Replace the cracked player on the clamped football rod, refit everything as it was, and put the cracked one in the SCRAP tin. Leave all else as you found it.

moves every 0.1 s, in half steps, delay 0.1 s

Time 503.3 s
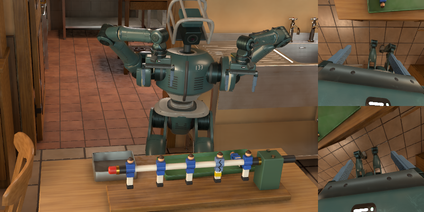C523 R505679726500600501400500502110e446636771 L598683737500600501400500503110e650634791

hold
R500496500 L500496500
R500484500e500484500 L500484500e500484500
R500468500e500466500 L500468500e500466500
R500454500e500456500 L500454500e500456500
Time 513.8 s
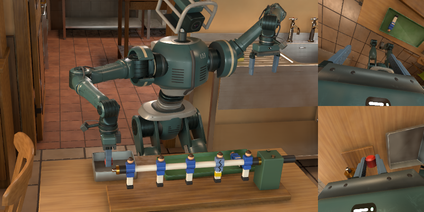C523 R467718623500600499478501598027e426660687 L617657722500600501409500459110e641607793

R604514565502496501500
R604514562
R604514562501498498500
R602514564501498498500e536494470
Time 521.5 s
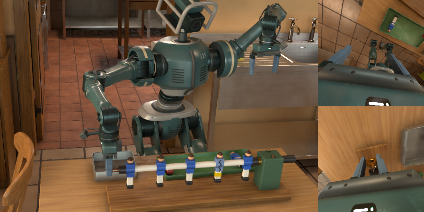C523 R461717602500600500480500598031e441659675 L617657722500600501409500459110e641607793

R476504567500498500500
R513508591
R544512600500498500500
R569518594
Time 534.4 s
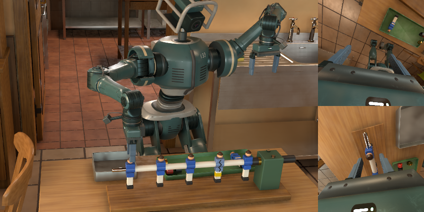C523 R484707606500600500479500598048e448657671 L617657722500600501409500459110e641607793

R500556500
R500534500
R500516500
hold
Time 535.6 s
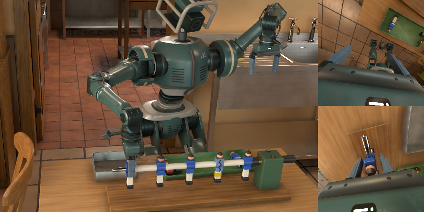C523 R484718605500600500479500598042e447660671 L617657722500600501409500459110e641607793

R500500500500500500460
R500500500500500500467
hold
hold
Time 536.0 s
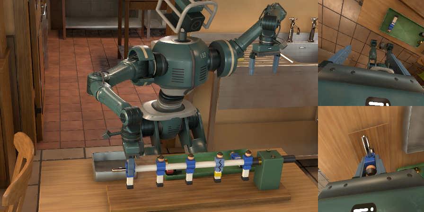C523 R484718605500600500479500598024e447660671 L617657722500600501409500459110e641607793

R493500499
R480500497
R455500490
R430500486
R412500483
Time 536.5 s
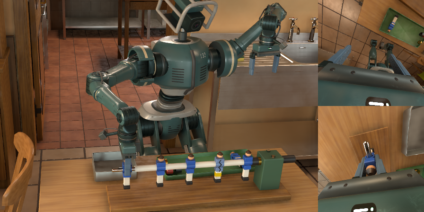C523 R477718604500600500479500598024e445660673 L617657722500600501409500459110e641607793

R405500482500502500500
R406500498
R409502526
R411502553
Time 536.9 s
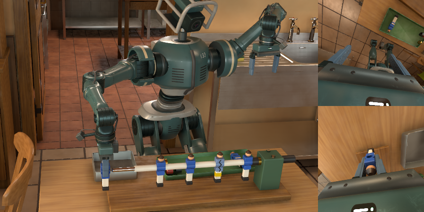C523 R457718603500600500480500598024e438661677 L617657722500600501409500459110e641607793

R413502570
R416502576
R417504578
R429516569
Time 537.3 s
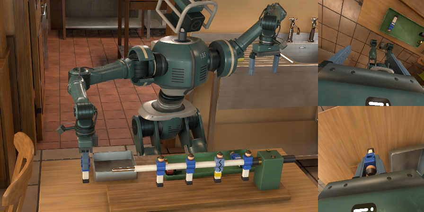C523 R438718617500600499480501598024e421662693 L617657722500600501409500459110e641607793

R447534552
R467548530
R486552512
R498544503
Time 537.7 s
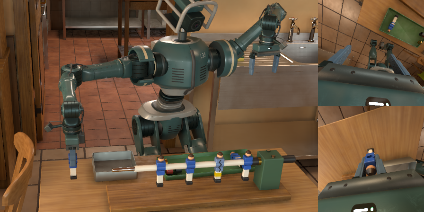C523 R428726627500600500480500598024e416663701 L617657722500600501409500459110e641607793

R500528500
R501516498
R501510498
R501506498
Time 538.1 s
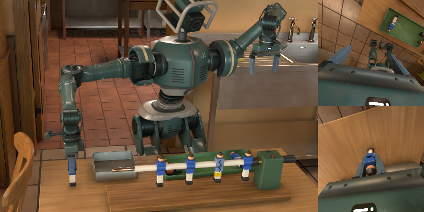C523 R428732627500600500480500598024e416663700 L617657722500600501409500459110e641607793

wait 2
R500502500
R500500500
hold
R500500500500500500518
hold
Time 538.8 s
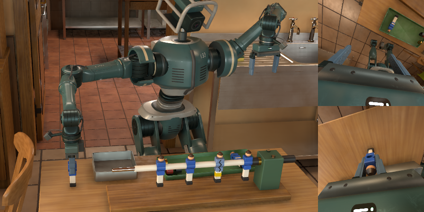C523 R428732627500600500480500598024e416663700 L617657722500600501409500459110e641607793

hold
hold
hold
hold
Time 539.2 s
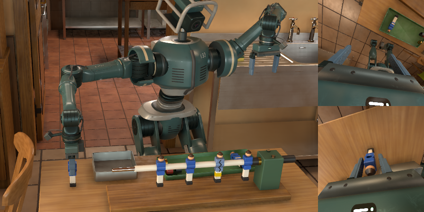C523 R428732627500600500480500598042e416663700 L617657722500600501409500459110e641607793

R500484500500500500506
R501464498
R510436497
R525418494500500500492
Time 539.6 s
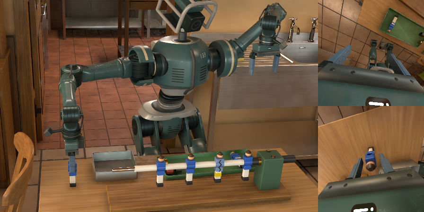C523 R429725627500600500480500598048e416663700 L617657722500600501409500459110e641607793

R557424486
R590444476
R609464470e539484447 Le500502500
R616476468
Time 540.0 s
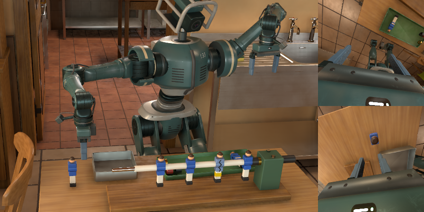C523 R446712622500600500480500598040e421661693 L617657722500600501409500459110e641607793

R617478466
R617482469
R617482469
R618482468
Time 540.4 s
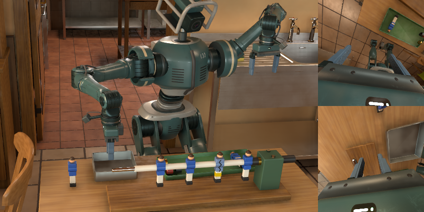C523 R471707615499600500480500598040e434658680 L617657722500600501409500459110e641607793

R616484468
R609488470
R586512478e566492467
R558536484e543506480
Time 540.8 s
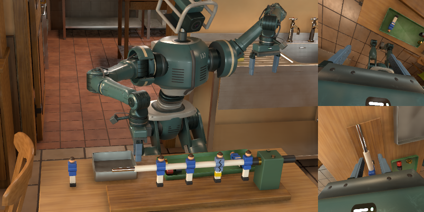C523 R494706609499600500480500598040e450656670 L617657722500600501409500459110e641607793

R527548491e521516489
R508548496
R500532500
R499514502
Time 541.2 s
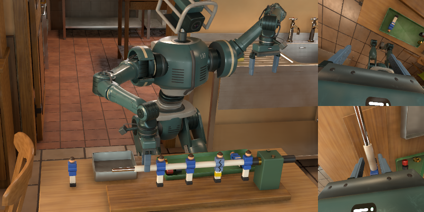C523 R497715608500600500480500598040e453659669 L617657722500600501409500459110e641607793

R500504500
hold
hold
hold
R500500500500500500460
